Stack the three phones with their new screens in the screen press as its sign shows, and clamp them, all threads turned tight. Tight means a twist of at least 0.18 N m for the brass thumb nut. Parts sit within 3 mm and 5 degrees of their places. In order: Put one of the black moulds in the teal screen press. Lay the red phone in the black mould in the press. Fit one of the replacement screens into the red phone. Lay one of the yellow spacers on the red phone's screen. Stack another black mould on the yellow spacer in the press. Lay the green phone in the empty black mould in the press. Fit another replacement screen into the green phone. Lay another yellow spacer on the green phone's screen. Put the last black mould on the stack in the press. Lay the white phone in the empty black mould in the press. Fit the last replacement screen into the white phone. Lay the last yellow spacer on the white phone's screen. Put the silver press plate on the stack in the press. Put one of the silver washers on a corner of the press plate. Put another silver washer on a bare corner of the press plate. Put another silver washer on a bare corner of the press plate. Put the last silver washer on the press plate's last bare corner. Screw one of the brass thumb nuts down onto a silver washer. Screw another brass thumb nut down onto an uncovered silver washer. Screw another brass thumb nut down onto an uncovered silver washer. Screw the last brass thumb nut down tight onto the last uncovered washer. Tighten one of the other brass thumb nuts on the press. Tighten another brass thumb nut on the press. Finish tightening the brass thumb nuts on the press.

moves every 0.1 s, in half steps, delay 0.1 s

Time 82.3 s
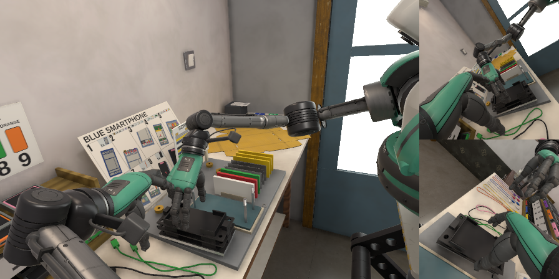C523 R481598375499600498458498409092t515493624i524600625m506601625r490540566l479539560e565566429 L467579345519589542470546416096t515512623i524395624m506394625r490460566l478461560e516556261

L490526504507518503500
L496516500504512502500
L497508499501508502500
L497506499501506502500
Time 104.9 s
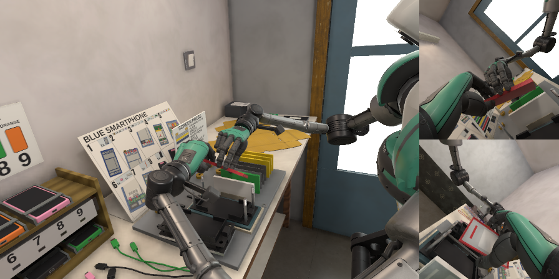C523 R505586404455575453474438426075t515501625i524591625m506591625r490540566l479539560e610588455 L492583402523565573466575444000t514460624i524447625m506444625r490457556l478458551e514581286

Rt500504500i500495500m500495500
Rt500504500i500495500m500495500
Rt500504500i500495500m500495500
Rt500504500i500495500m500495500
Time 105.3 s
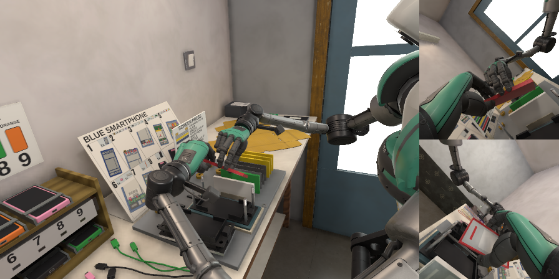C523 R505586404455575453474438426065t515506624i524585625m506586625r490540566l479539560e610588455 L492583402523565573466575444000t514460624i524446626m506444625r490457556l478458551e514581286

R500500500t501507500m500497499
Rt502525498i499488499m500489498r500500498l500501498
Rt503541492i498480498m500481496r500500497l501500497
Rt503546488i498477496m500478494l501501497
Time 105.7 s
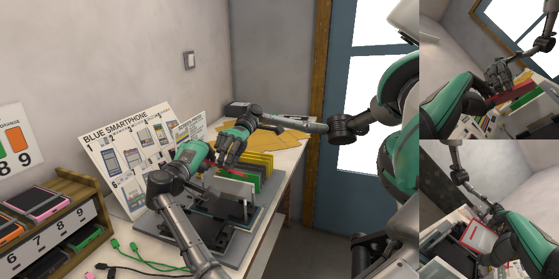C523 R505586404455575453474438426061t515508625i524584625m506584625r490540565l478539559e610588455 L492583402523565573466575444000t514460624i524446626m506444625r490457556l478458551e514581286

Rt503546487i498475496m500476494r500500497l501501497
Rr500500497
Rl500500498
Rt504546487r500500497l500500498
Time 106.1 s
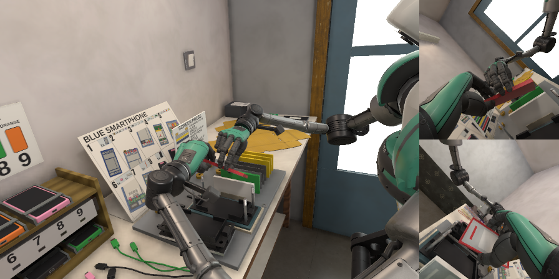C523 R505586404455575453474438426059t515509624i524583625m507584625r490540561l479540555e610588455 L492582402523565573466575444000t514460624i524446626m506444625r490457556l478458551e514581286

Lt503491497i499505498m500505498
Rr500501497l500501498 Lt500499500i500501500m500501500
Lt500501500i500499500m500499500
Lt500501500i500498500m500498500
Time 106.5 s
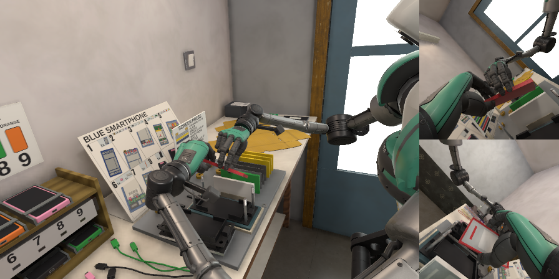C523 R505586404455575453474438426059t515509625i524583625m507584625r491540559l479541553e610588455 L492582402523565573466575444001t514461624i524446626m506444625r490457556l478458551e514581286

Rr499501498l500501498 Lt500502500i500498500m500498500
Lt500502500i500497500m500497500
Lt501508500i500492500m500492500r500501504l500501503
Rr500502499 Lt501507500m500494500
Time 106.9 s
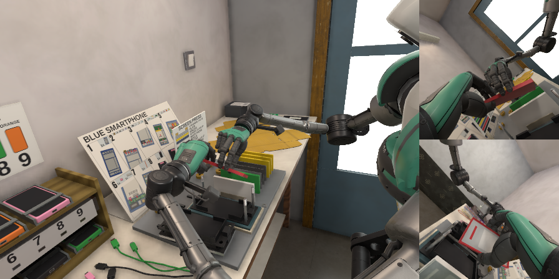C523 R505586404455576453474438426059t515509625i524583625m507584625r490542556l478542551e610588455 L492582402523565573466575444007t514464625i524443626m506441625r490457556l478458551e514581286

Lm500497500r500502507l501502506
Ll501501503
Lr500499503
Lm501500500r500500502l500500502
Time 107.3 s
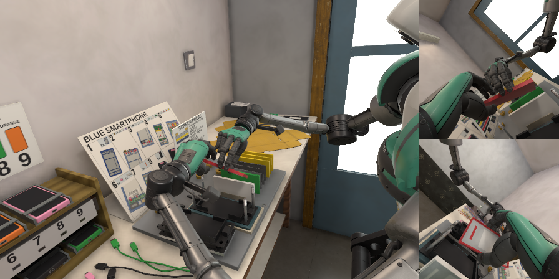C523 R505586404455575453474438426059t515509625i524583625m507584625r490543556l478542551e610588455 L492582402523565573466575444019t515470625i524436626m506436625r490459563l478460556e514581286

L498492489r500500502
L492478472r500501503
R501500497503500498500 L481474450492502502500r500501501l500500502
R499500494507500493500 L471486433480504505500r500501501
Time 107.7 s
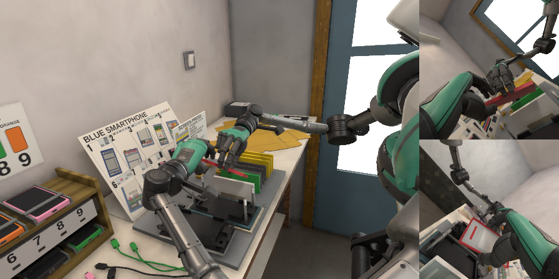C523 R505586405455576453474438426059t515509625i524583625m507584625r490543556l478542551e610588455 L491580399523565572466575443019t515471625i524436626m507436625r490459566l478460558e515580285

R496504490513502487500 L464498426470504509500l501500501e487450463
R493508485520504479500e473464517 L463508424466504509500e487448468
R492510484526504473500 L464510426466506509500
R491508482527504472500 L465512428464506510500l500501500
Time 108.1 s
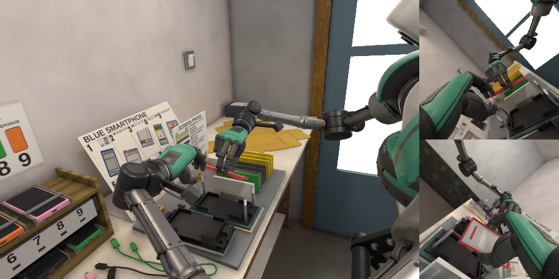C523 R504588402463585462466450420059t515509625i524583625m507584625r490543556l478542551e606584457 L484580383521580557460560431020t515471625i524436626m507436625r490460566l479460559e512571278

R490512480529504471500 L467512431466506509500
R490512480529506471500 L470512436467504508500
R490512480529506471500 L476510449474504507500
R490516480527504472500 L484506465483502506500
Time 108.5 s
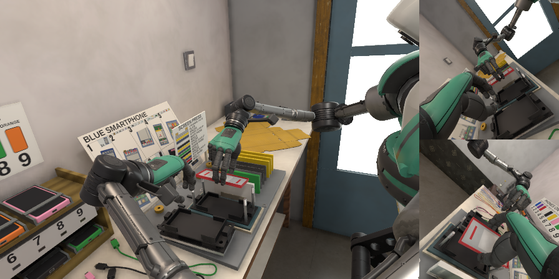C523 R503591399482597481455475414059t515509625i524583625m507584625r490543556l478542551e596576458 L477584369517592536454540421020t515471625i524436626m507436625r490460566l478461559e511565275

R492534484523502476500 L492502484490502504500
R495562489517502482500 L499500494
R499574494510502489500
R501562497
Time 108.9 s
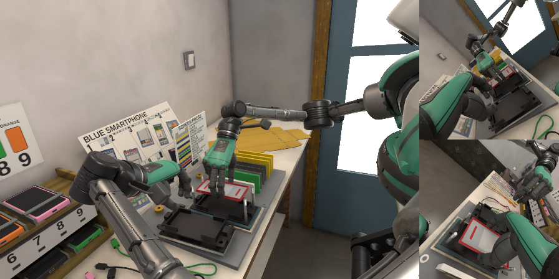C523 R502601397498600496451496413059t515509625i524583625m507584625r490543556l478542551e587572454 L476584365516594530453534419020t515471625i524436626m507436625r490460566l478461559e510563275

R500538500
R500518500 L500500500
hold
hold
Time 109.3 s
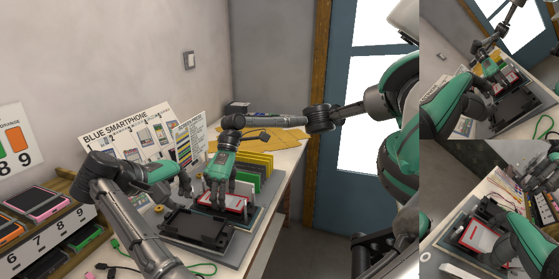C523 R502608397498600497451496413059t515509625i524583625m507584625r490543556l478542551e588575452 L476584365516594530453534419020t515471625i524436626m507436625r490460566l478461559e510563275

hold
hold
hold
R502496499
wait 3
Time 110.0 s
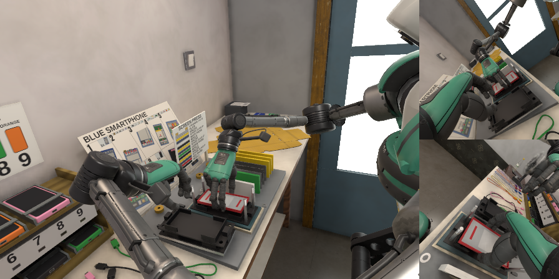C523 R502608397498600497451496413059t515509625i524583625m507584625r490543556l478542551e588575452 L476584365516594530453534419020t515471625i524436626m507436625r490460566l478461559e510563275

R500502500501502502500t505546487m498476494
R500504500501504502500
R500506500501504502500
R499508498501504502500
R499510498
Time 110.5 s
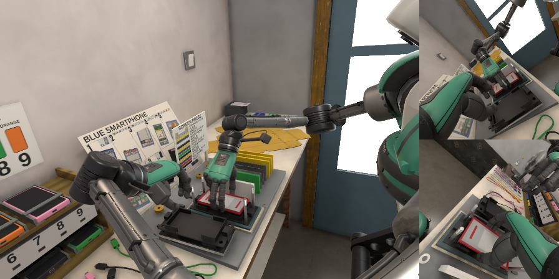C523 R502609397497600497449496414059t517509625i524583625m505583625r490543556l478542551e588576453 L476584365516594530453534419020t515471625i524436626m507436625r490460566l478461559e510563275

R500512500
R500514500
R501518502
Rt502546487m500477494
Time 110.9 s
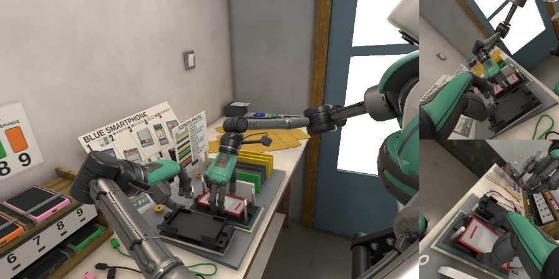C523 R502610397496600498448496415059t517509625i524583625m505583625r490543556l478542551e589577452 L476584365516594530452534419020t515471625i524436626m507436625r490460566l478461559e510563275

hold
hold
R500502500e500494504
R500488500500500500500
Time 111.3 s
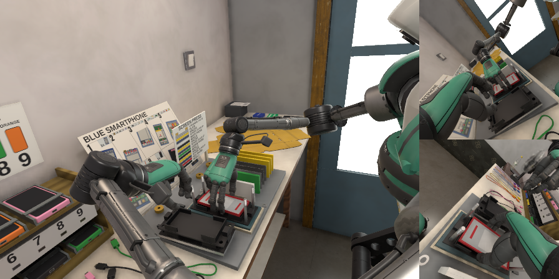C523 R502610397496600498448496415059t517509624i524583625m505583625r490543556l478542551e589577452 L476584365516594530453534419020t515471625i524436626m507436625r490460566l478461559e510563275

R500476500t501546487
R500468500
R503476501
L502498499
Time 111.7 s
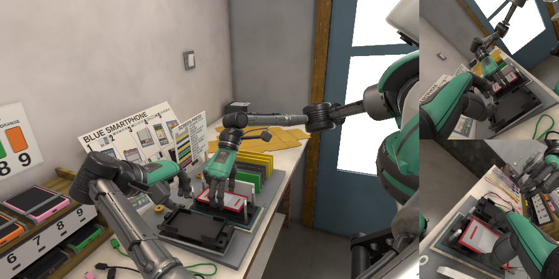C523 R501606397496600498448496415059t515509624i524583625m505583625r490543556l478542551e588575453 L476584365516594530453534419020t515471625i524436626m507436625r490460566l478461559e510563275

R500498500
hold
hold
hold
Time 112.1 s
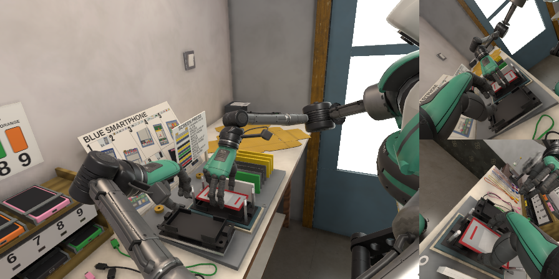C523 R502606397496600498448496415059t515509624i524583625m505583625r490543556l478542551e588574454 L476584365516594530453534419020t515471625i524436626m507436625r490460566l478461559e510563275

R502506499
R502514499500498500500
R502518499
R500516500500498500500
R500516500
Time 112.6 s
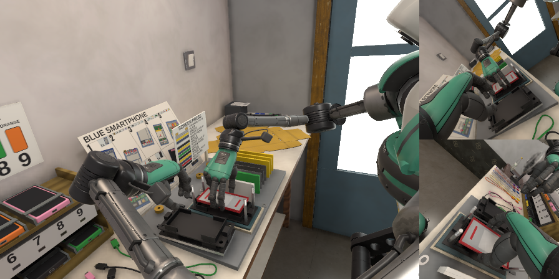C523 R502608396496600498449496414059t515509624i524583625m505583625r490543556l478542551e588575453 L476584365516594530453534419020t515471625i524436626m507436625r490460566l478461559e510563275

R503516501
R503516501
R500516500
hold
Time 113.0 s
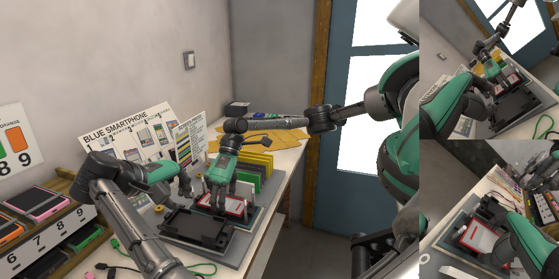C523 R502611396496600498449496414059t515509624i524583625m505583625r490543556l478542551e589577453 L476584365516594530453534419020t515471625i524436626m507436625r490460566l478461559e510563275

R500502500
hold
hold
Rt501536493i499481497m501482496
Rt500513499i500494499m500494499
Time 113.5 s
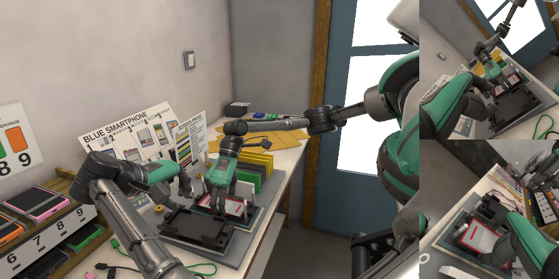C523 R502613397496600498449496414059t514509624i524583625m505583625r490543556l478542551e589577453 L476584365516594530453534419020t515471625i524436626m507436625r490460566l478461559e510563275

Rt500499500i500501500m499500500
Ri500502500m499501500
Rt500499500i500502500m500502500
Rt500499500i500502500m500502500
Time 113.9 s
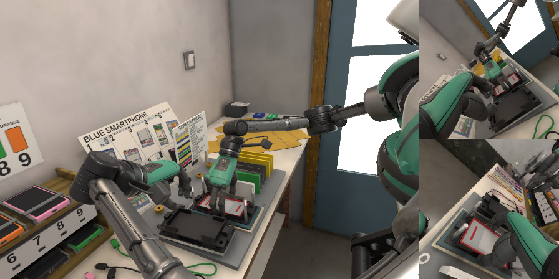C523 R502613397496600498449496414064t514506624i524584625m505585625r490543556l478542551e589577453 L476584365516594530453534419020t515471625i524436626m507436625r490460566l478461559e510563275

Rt501495499i500505500m500505500r500499501l500499501
Rt501493499i500507500m501507500r500499502
Rt501497500i500504500m501505500r500498506l501498505
Rt500501501i499500500m501501500r500499504l500499504
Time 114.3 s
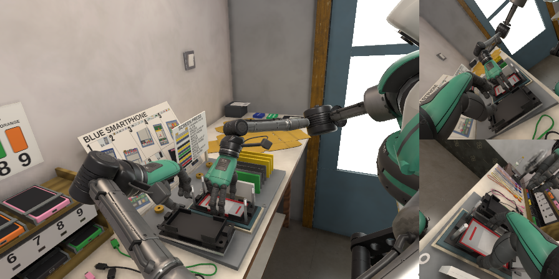C523 R502612397496600498449496414073t515502624i524590625m505590625r490542557l478541551e589577453 L476584365516594530453534419020t515471625i524436626m507436625r490460566l478461559e510563275

Ri500499500m501498500r500498507l501499506
Ri500499500r500499505
Rt500502500m500499500l501499503
Rr500500502
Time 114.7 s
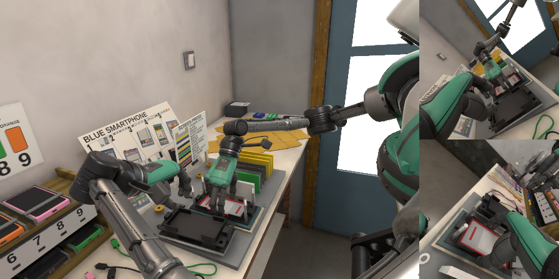C523 R502612397496600498449496414073t515503625i524590625m506590625r490540564l479540558e589577453 L476584365516594530453534419020t515471625i524436626m507436625r490460566l478461559e510563275

Rl500500501
R502496499t500499500i500501500m500502500l500500501 Lt500496500i500504500m500502501
R502474499t500498500 Lt500494500i500506500m500505501
R500448500m500501500 L501500502t500494500m500505500
R501418502i500501500 L507500512t500495499i499504499m500503499
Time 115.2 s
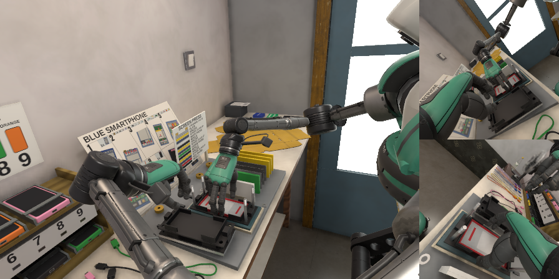C523 R502609396496600498449496414074t515503624i524591625m506592625r490540566l479539560e589576453 L476584365516594530453534419012t515467625i524440626m507439626r490460566l478461559e510563275

R504400507 L516500530499500503500t501486496i498507498m499507497r500499498l501499498
R517406532493500504500 L530502557498500504500t500499500i499500500m500501500r500499500l501500500e493500519
R531428563486498508500 L542504580497500507500t500503501l500500501e488500531
R546458591482498509500 L552506597495498508500i501497501r500500501
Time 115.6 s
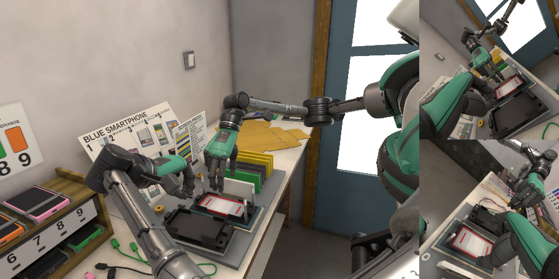C523 R504591400494600495450493414074t515502624i524591625m506592625r490540566l479539560e588570456 L480585373515594529452533419000t515459623i523445625m506444625r490460565l479461559e509563277

R554480603480498510500e591504545 L556504604496498509500
R556492607478498511500 L556504604496500509500t500501500
R556492607477498512500 L554504603496500509500
R555492605477498509500 L554506603496500509500
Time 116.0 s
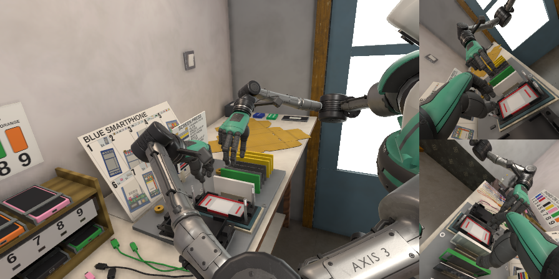C523 R514586420486597481452476415074t515502624i524591625m506592625r490540566l479539560e605571465 L491586394509596526450527417007t515464624i524443626m507442625r490460566l478461560e506564288

R555494605477500509500 L555504605496498509500e489494577
R555494605478498511500 L555504605496498509500e492488580
R556494607478498511500 L554506603496498509500e498488585
R556492607478498511500 L554506603497500511500e503488589
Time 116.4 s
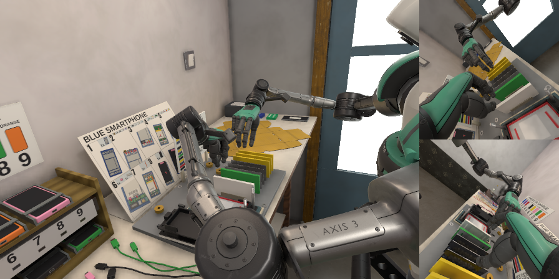C523 R525584441478591466456459420074t515502624i524591625m506592625r490540566l479539560e622572468 L501588415503597523449521416007t515464624i524443626m507442625r490460566l478461560e504564304

R554496603478498511500 L554512600496500509500e510490593
R544496588482498509500 L550530594496498509500e517498586
R536496570485500507500 L541548583498498508500e523506573
R523498545490500504500 L525560553e521516546
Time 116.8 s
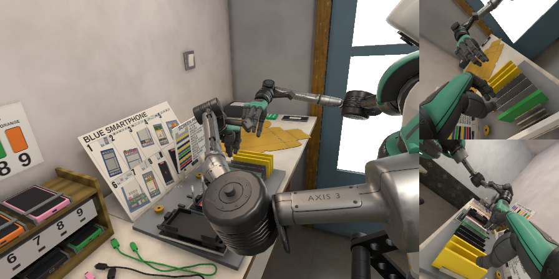C523 R535582461471584453460445426074t515502624i524591625m506592625r490540566l479539560e629571469 L512592435496598520449515416007t515464624i524443626m507442625r490460566l478461560e506562323

R513500525494498501500 L512560523e514522519
R505498509 L502540503
hold
hold
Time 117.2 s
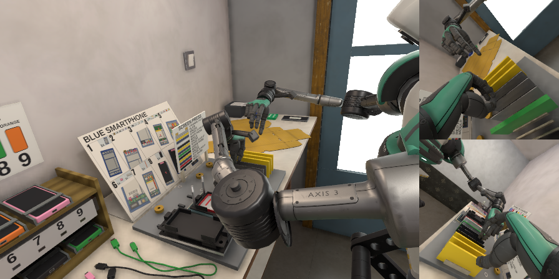C523 R538582465470581450462441429074t515502624i524591625m506592625r490540566l479539560e629571469 L514602440495598520449515415007t515464624i524443626m507442625r490460566l478461560e509565329

hold
hold
hold
R499500498
hold
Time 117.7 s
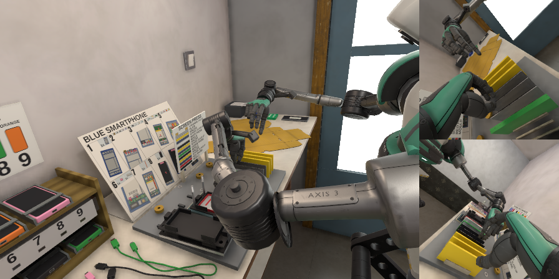C523 R538582465470581450462442428074t515502624i524591625m506592625r490540566l479539560e629571469 L514602440495598520449515415007t515464624i524443626m507442625r490460566l478461560e509565329

R499500498
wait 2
R500500500
L500504500
L500514500
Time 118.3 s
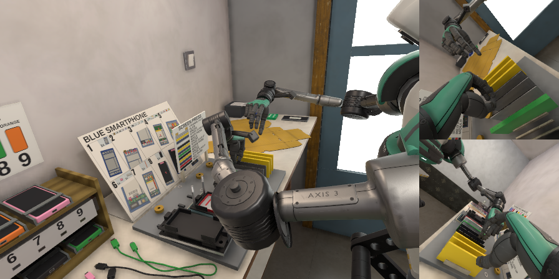C523 R538582465470581450462442428074t515502624i524591625m506592625r490540566l479539560e629571469 L514602440495598520449515415007t515464624i524443626m507442625r490460566l478461560e509565329

L500520500498500501500
L500518500
L500514500
L500514500
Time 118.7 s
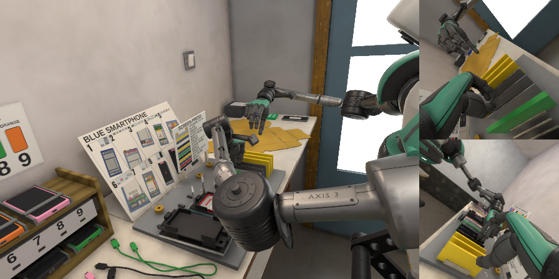C523 R538582465470581450462442428074t515502624i524591625m506592625r490540566l479539560e629571469 L514605440494598519449514415007t515464624i524443626m507442625r490460566l478461560e510566329

L500510500
hold
hold
Lt500497500i500504500m500503500
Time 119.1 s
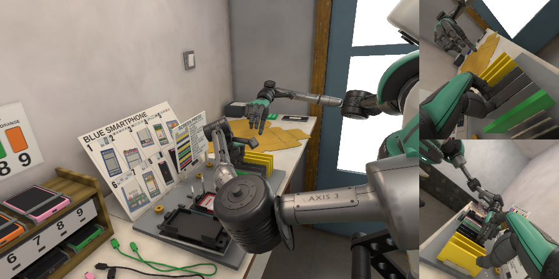C523 R538582465470581450462442428074t515502624i524591625m506592625r490540566l479539560e629571469 L514607440494598519449514415007t515464624i524443626m507442625r490460566l478461560e510567329

Lt500495500i500506500m500505500
Li500506500m500505500
Lt500495500i500504499m500505500
Lt500495498i499504498m499502499
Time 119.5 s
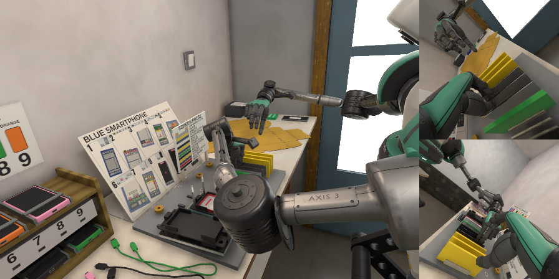C523 R538582465470581450462442428074t515502624i524591625m506592625r490540566l479539560e629571469 L514607440494598520449514415000t515462625i524447626m507446626r490460566l478461560e510567329

Lt501489495i498506497m499504497r500500497l501499498
Lt502483493i497509497m499506496
L500500500t502483493i498509496r500500497l501500497
L500496500r500500497l501500497
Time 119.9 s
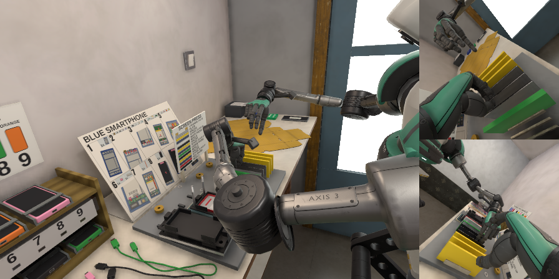C523 R538583465470581450462442428074t515502624i524591625m506592625r490540566l479539560e629571469 L514607440494598519449514415000t515460624i524447626m506447625r490460564l479460558e510567329

L500476500r500500497
L500450500r500500497l500500498
L502422499r500500497l500500498
L499408494503500498500
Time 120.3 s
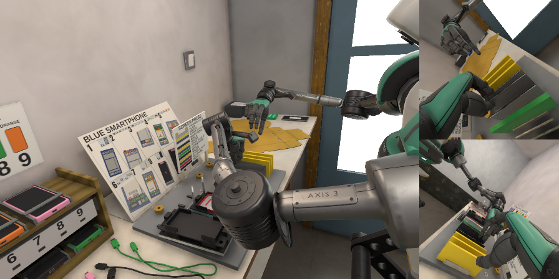C523 R538582465470581450462442428074t515502624i524591625m506592625r490540566l479539560e629571469 L514601440494598519449514415000t515460624i525448625m506447625r490460560l479460555e510565329

L488418477512500493500m500507496r500499497l500499498
R500500496 L476444456522500486500e483510438
R493498485 L467474443529500482500e487534417
R484496470498500501500 L464490438532500480500r500499499l500499498
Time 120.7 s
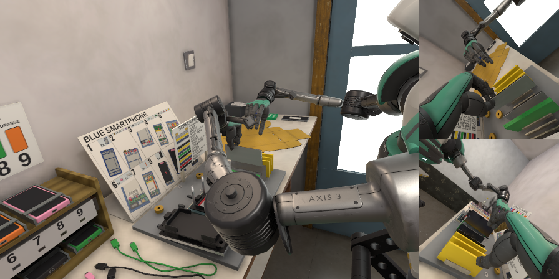C523 R538583465470581450462442429074t515502624i524591625m506592625r490540566l479539560e629571469 L511586435500595530450526417000t515460624i525448625m507447625r490459558l479459553e507563324

R471496445495500503500 L464498438532500480500
R460496423491502505500e495516491 L465498439533500482500
R455496408491500505500e489520490 L465498439533502482500r499499499
R452494403491500505500e481524488 L465498439533502482500
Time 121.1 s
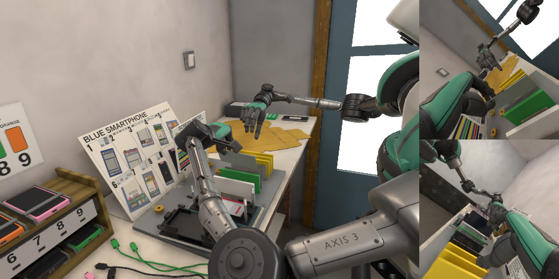C523 R531582453468579447462438431074t515502624i524591625m506592625r490540566l479539560e628574467 L504585423512585551455551426000t515460624i525448625m507447625r490458557l478459551e508573306

R448496400490500506500e474528485 L465500439532500480500
R448494400490500506500 L466500441532500480500
R449494402490500506500 L470500448529500482500
R452494403490502506500 L477500458524500485500
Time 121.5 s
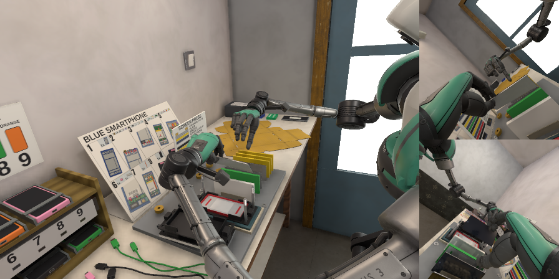C523 R520581432466574442465433435074t515502624i524591625m506592625r490540566l479539560e623579465 L498584411522568570463572441000t515460624i525448625m507447625r490458556l478459551e514583295

R457496414491502505500 L486500473515500491500
R463496429493500504500e469516484 L493500485509502495500
R475496452495500503500 L497500495
R486498473
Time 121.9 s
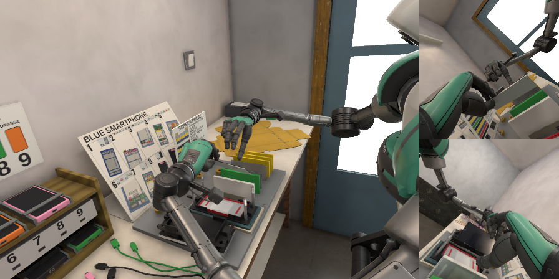C523 R512580415464569438467428439074t515502624i524591625m506592625r490540566l479539560e615584460 L495583407526560576468580449000t515460624i525448625m507447625r490458556l478459551e518588292

L501498502500500500500
hold
hold
R500500500498500501500
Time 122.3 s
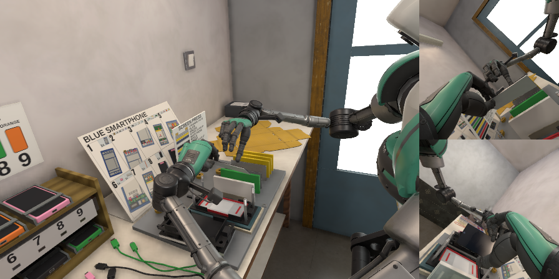C523 R511580413464569437467428439074t515502624i524591625m506592625r490540566l479539560e614584460 L495583407526559576468580449000t515460624i525448625m507447625r490458556l478459551e518588292

hold
hold
R498506489504504502500
R494516478508508505500 Lt503484494i497508497r500499500
